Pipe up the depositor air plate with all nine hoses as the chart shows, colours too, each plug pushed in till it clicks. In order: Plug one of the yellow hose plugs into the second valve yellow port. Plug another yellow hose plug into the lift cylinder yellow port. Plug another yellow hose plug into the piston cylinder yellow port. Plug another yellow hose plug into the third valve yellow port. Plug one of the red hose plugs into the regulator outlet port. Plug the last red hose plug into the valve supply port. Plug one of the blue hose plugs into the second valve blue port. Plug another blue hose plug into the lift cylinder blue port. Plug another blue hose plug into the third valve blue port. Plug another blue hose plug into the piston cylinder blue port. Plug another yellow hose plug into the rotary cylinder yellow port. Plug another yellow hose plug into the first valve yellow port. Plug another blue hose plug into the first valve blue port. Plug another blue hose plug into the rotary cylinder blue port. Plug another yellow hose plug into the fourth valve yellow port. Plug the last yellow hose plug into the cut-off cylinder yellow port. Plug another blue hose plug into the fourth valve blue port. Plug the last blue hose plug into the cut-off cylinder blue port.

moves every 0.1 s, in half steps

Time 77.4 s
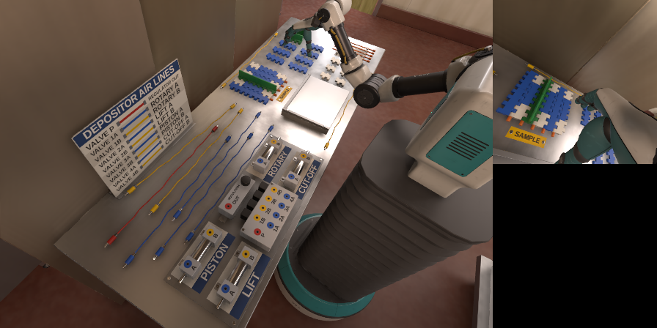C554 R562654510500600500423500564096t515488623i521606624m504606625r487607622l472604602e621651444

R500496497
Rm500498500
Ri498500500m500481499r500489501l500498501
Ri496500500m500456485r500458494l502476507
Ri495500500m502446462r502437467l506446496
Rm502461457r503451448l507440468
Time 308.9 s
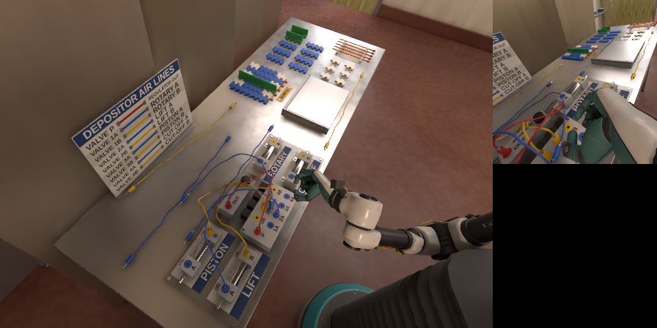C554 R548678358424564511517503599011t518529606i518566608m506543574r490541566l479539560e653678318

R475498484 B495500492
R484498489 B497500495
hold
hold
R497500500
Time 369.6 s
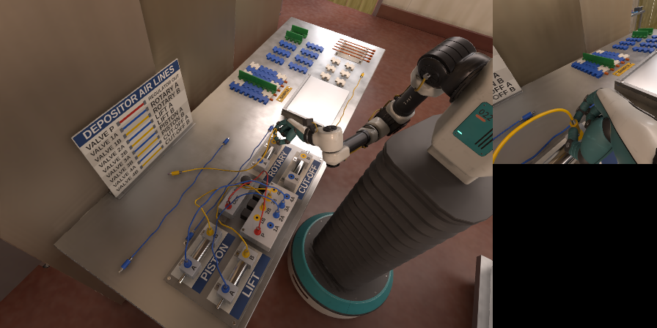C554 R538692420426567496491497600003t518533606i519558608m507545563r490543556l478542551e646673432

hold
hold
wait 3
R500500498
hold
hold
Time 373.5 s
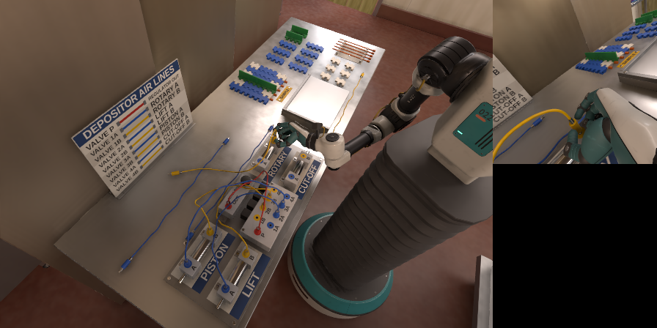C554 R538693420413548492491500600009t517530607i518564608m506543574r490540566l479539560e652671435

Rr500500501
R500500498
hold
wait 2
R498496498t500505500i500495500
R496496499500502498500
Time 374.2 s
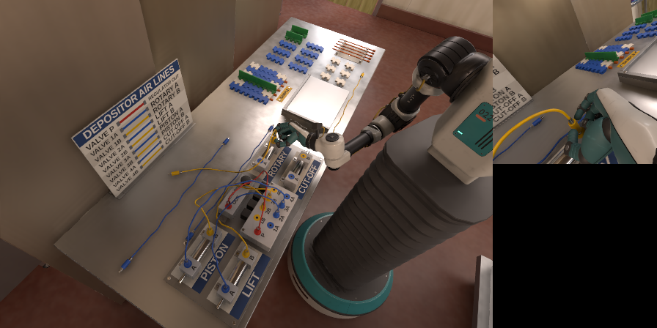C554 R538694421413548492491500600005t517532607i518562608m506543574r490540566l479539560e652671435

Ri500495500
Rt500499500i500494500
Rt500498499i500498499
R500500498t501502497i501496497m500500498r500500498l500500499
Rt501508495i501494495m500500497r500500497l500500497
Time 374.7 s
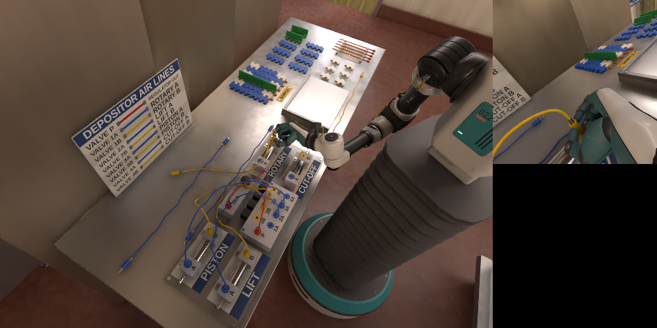C554 R538694421413549493492500600003t517533606i518558607m506543573r490540565l479539559e651671435

Rt501509496i501493496m500500497l501500497
Rt501509496i502491496m500500497r500500497l501501497
Rm500500497r500500497l501501497
Rm500500497r500500497
Rm500500497r500500497l500500498
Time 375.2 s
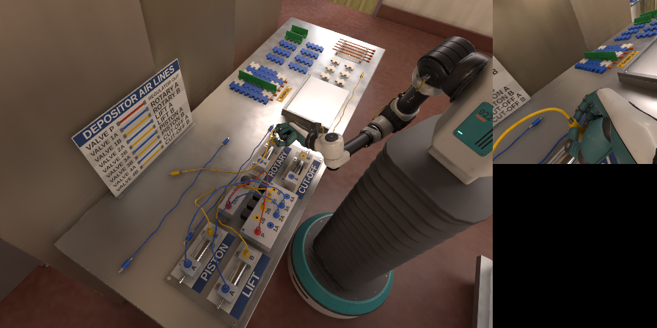C554 R538694421413549493492500600002t518534606i519558608m506543568r491540560l479540554e651671435

hold
R499500496502500500500t501515492i502486491m500500497r499501498l500501498
R499502496504500501500t503523486i504479485m500501498
R501508494506500501500t503524485i504478484m500501498r500501498l500501499
R501514490508500501500t503525484i505477484m500501498l500501499
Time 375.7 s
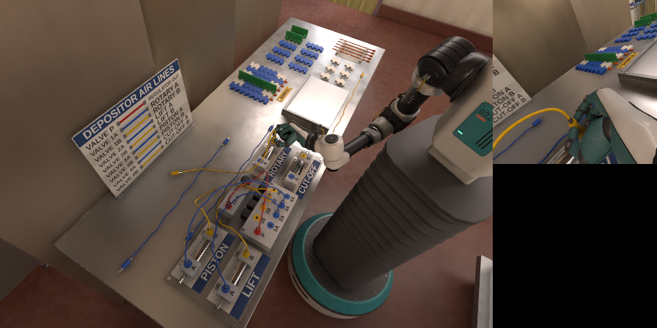C554 R538694420413548494492498600002t518534607i519558608m506544565r490541558l479541552e651671434

R501516490510500499500r500501499
R497518494508500499500i505477483
R496516501
R499514504t501523484r499501499
R505514503502500498500
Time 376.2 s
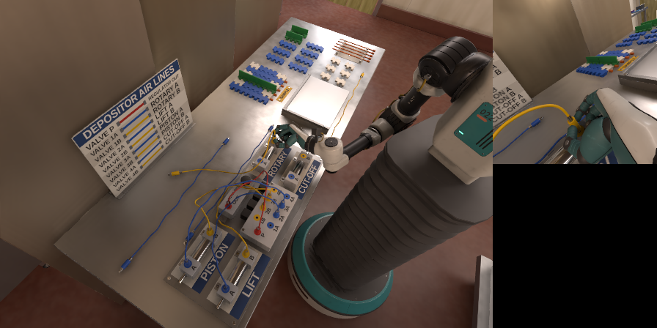C554 R538695420412548496492493599002t521535606i518558609m506545563r490542556l478542551e651672433

R508514499
R507514493
R503514490
R499516490
R497518494
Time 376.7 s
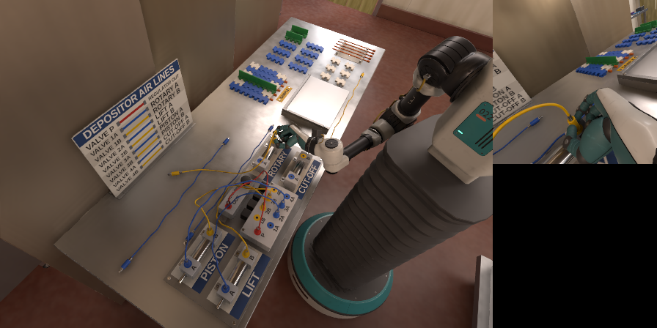C554 R538697420412548497492492599001t522536606i518559609m506545563r489542556l478542551e652672432

R498518498
R500514498
R500512498496500499500
R498502498492500497500
R496498499490500497500
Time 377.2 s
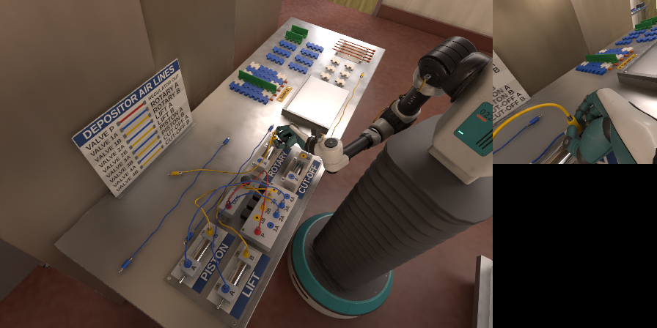C554 R538697420413549495491495599001t522535606i518559609m506545563r489543556l478542551e651672433

hold
hold
R497498496
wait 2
R498496498
R500494498
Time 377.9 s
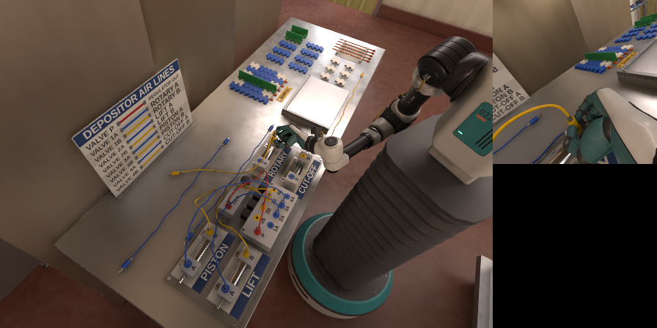C554 R538697420413549494492497600001t521535607i518559609m506545563r489543556l478542551e652671433

hold
hold
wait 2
R500498498t500513492i503486492
R500500498t501500500i500499500
Rt500498500i500502500
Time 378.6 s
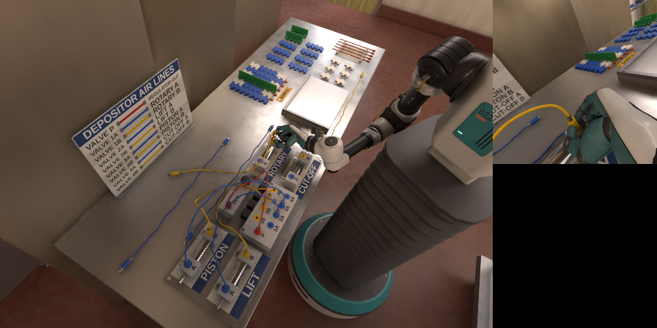C554 R538696420413548494492497600002t521535607i518559609m506545563r489543556l478542551e652671433

Rt500495501i499504500
Rt499493500i499508499m500499503r500499502l500499502
R500498498t497493500m500500506r501497503l500498504
R516488498t497497499i500503499m500500506r500499506l500499503
R532472500t498500499m500500506r500499505l501498503
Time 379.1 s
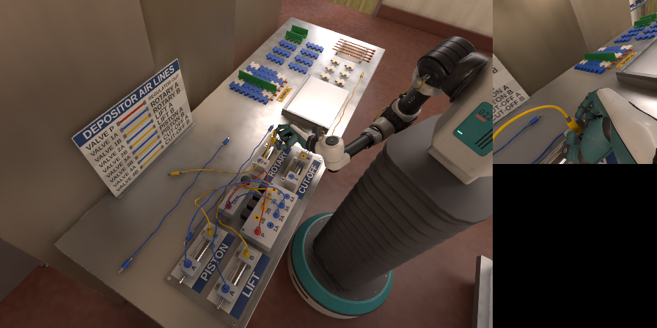C554 R540696421413549494492497600013t518527607i517567608m506544569r490540561l478540555e652671434

R542440500i500499500m500499505l501498503
R536406501r500500502l501499503
R516380502m500500502r500500502
R491374507r500500502
R442402520r500500502l500500501
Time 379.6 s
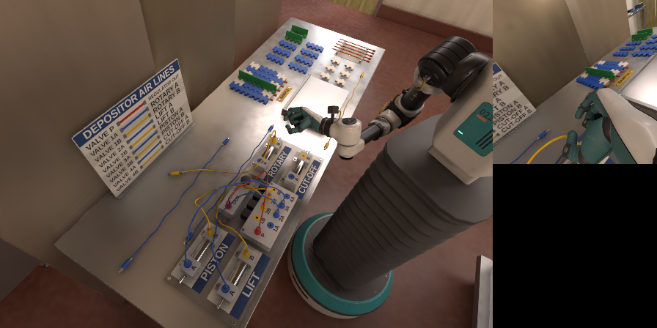C554 R544672422413549494491497600012t518528606i517566608m506543574r490540565l479539558e655668438

R399440532l500500501
R372476542
R371490544
R385494542
R404492533
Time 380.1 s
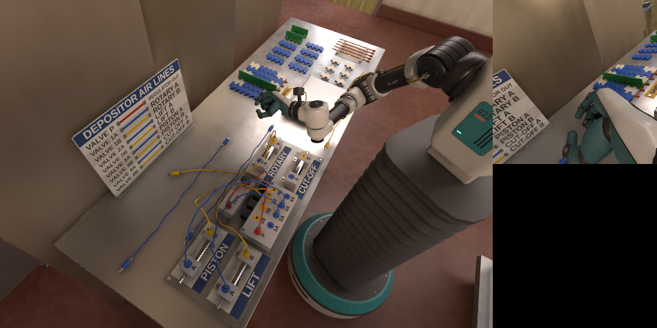C554 R516668432413549494491497600012t518528606i517566608m506543574r490540566l478539559e624659456

R440492520
R475496506
hold
hold
hold
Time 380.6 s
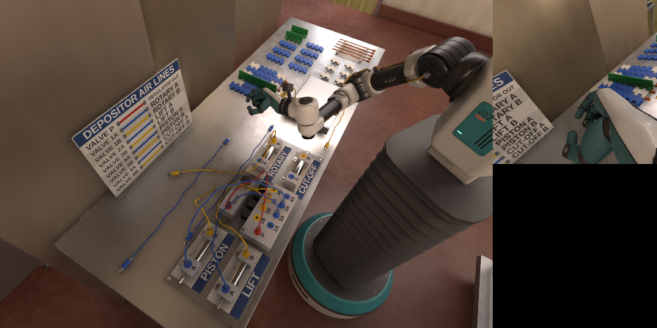C554 R511667434413549494492497600012t518528606i517566608m506543574r490540566l478539559e617657458

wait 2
B503503499
B509509496
B516516493
B523522490
B529528487
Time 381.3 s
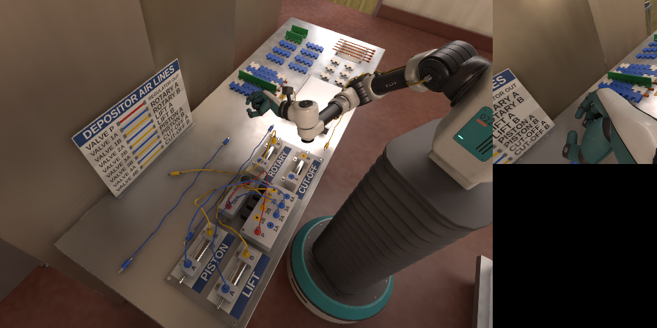C554 R510667430413548495493497600012t518528606i517566608m506543574r490540566l478539559e617658450

B535534484
B540538482
B545542480
B548545479
B551549477
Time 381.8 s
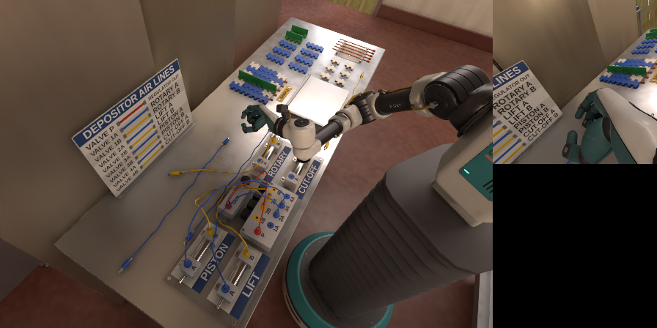C554 R506667414413549501499497600012t518528606i517566608m506543574r490540566l478539559e614657425

B553550476
B554551476
B554551476
B553550477
B550548478
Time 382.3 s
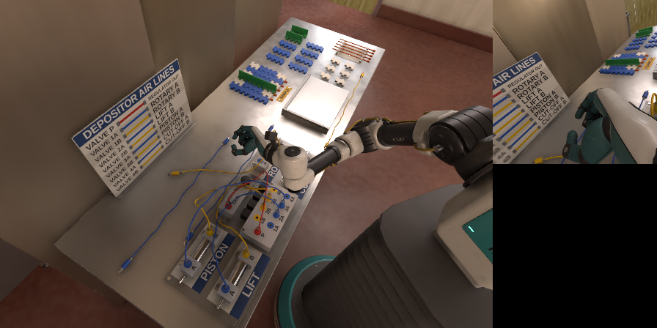C554 R498667388413549509508497600012t518528606i517566608m506543574r490540566l478539559e608657394

B548546478
B544542480
B540538482
B534533485
B529528487
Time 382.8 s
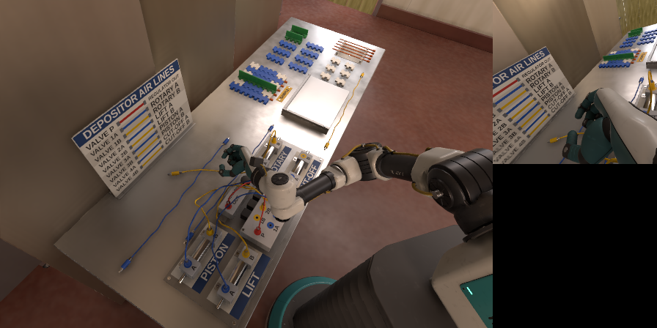C554 R491667370414549515515497599012t518528606i517566608m506543574r490540566l478539559e601657369

B523522490
B516515493
B509508496
hold
hold
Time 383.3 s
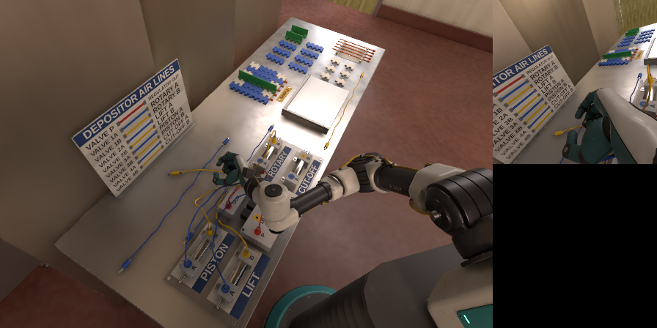C554 R488667364414549517517497598012t518528606i517566608m506543574r490540566l478539559e598656360

hold
hold
hold
hold
hold
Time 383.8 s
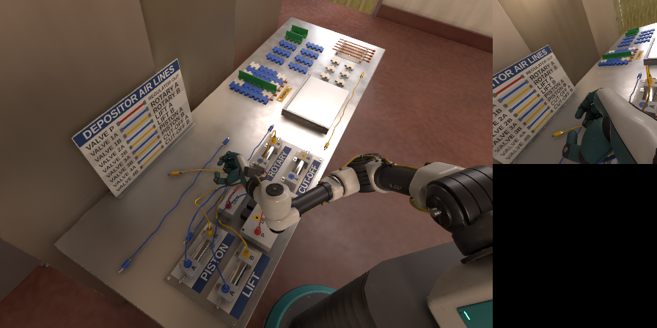C554 R489667365414549517517497598012t518528606i517566608m506543574r490540566l478539559e598657360

hold
R500498500
hold
hold
R469508519500494489500
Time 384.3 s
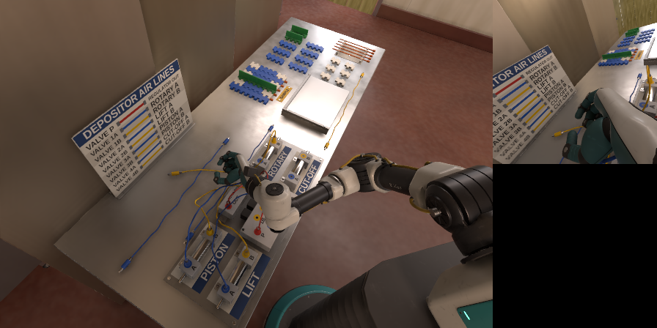C554 R489667365414549517517497598012t518528606i517566608m506543574r490540566l478539559e598657360

R436522544499486477500
R408540566498478460500
R402556571498472449500
R400568572500468442500
R405574568500466442500
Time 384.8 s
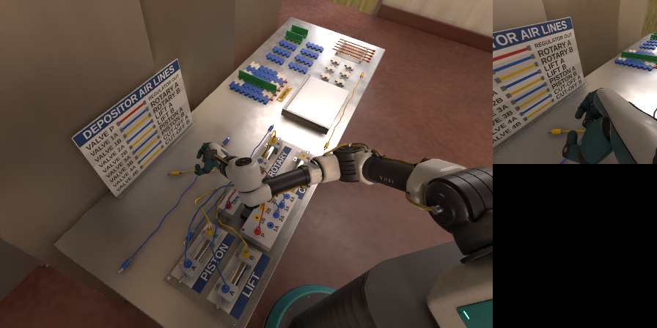C554 R470679379432573502499495600012t518528606i517566608m506543574r490540566l478539559e583651363

R419578555499470446500
R435582542499474455500
R459582521500482470500
R482574508501490482500
R497548499
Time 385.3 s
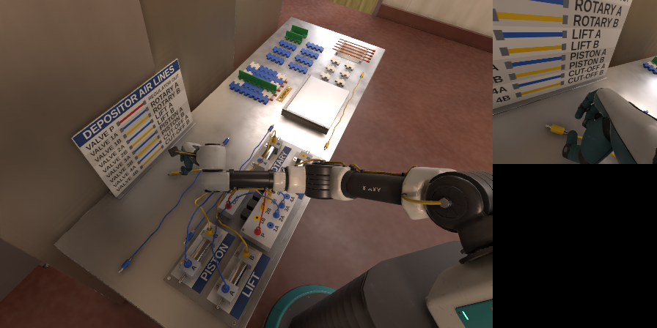C554 R458699388459591491479500598012t518528606i517566608m506543574r490540566l478539559e563655349

R503520497
hold
hold
hold
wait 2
R504496500
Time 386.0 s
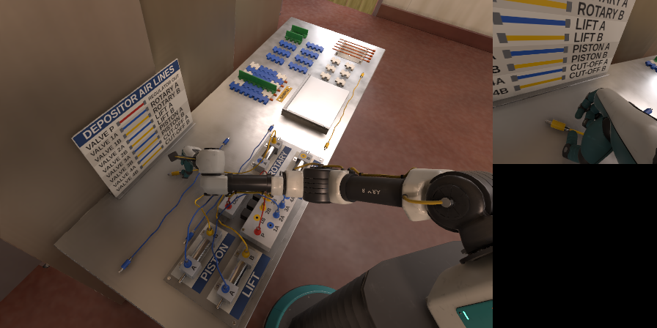C554 R458702387460591492479500598012t518528606i517566608m506543574r490540566l478539559e562655347

R504494500
hold
hold
hold
R478514494500496500500
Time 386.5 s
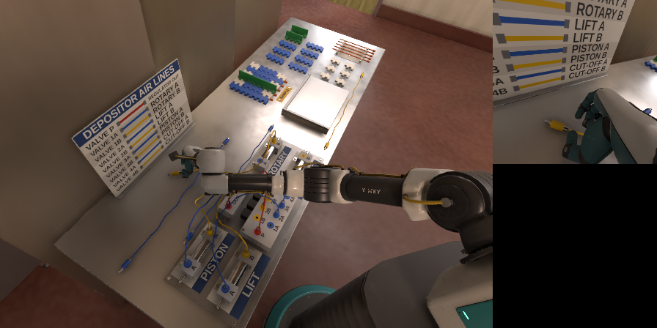C554 R458702388460591492479500598012t518528606i517566608m506543574r490540566l478539559e562655348

R457532490500492500500
R460544486
R483540490500496500500
R500526496
hold
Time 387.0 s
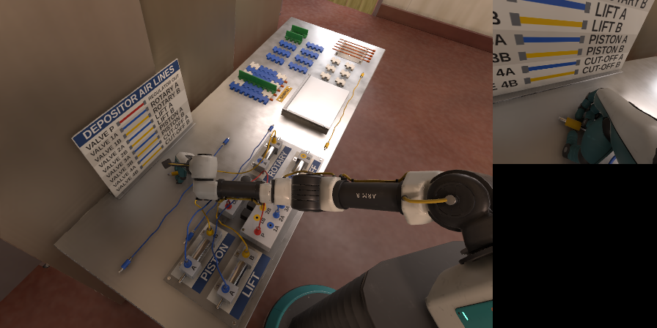C554 R451710386461591490475500597012t518528606i517565607m506543574r490540566l478539559e553654340

hold
Rt499500501
hold
Rt499501501
Rt499505500i500495500
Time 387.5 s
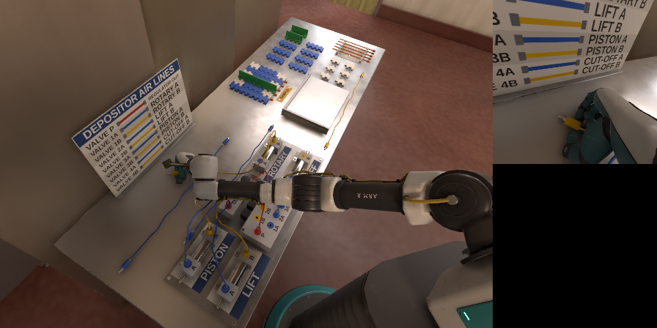C554 R452710386460591490475500597011t518528606i518565608m506543574r490540566l478539559e553654340

hold
Ri501495500
Ri501495500
hold
Rt500499500i499500500
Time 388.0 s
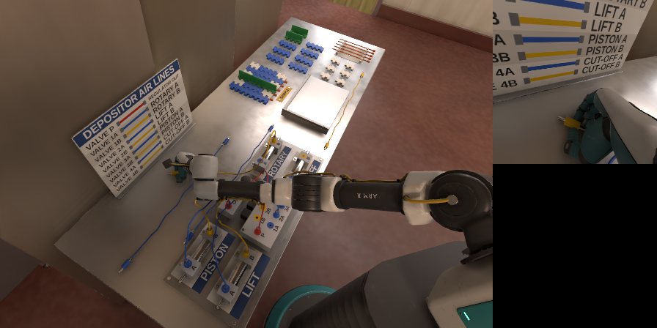C554 R452710386460591490475500597004t518533606i519559608m506543574r490540566l478539559e553654340

R505504496t500501499i500498499m500500499
Rt500505497i501495497m500500497r500500497l501501498
Rt500507497i501493497
Rm500500497r500500497l501501497
R503496497t500507497i501492497m500500497r500500497
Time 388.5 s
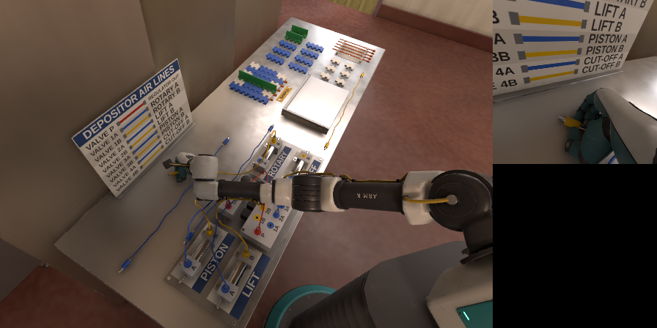C554 R452710386460591490475500597002t518534605i519558606m506544571r490540563l479540557e553654340

R503488497m500500497l500500498
R504470498t501507497m500500497r500500497l500500498
R504442498504498498500t500504499i501494498m500500497l500500498
R514418492511490495500t500502500i500496499m500500497r500501497l500501498
R530400479524480490500t500502499m500500497l500501498
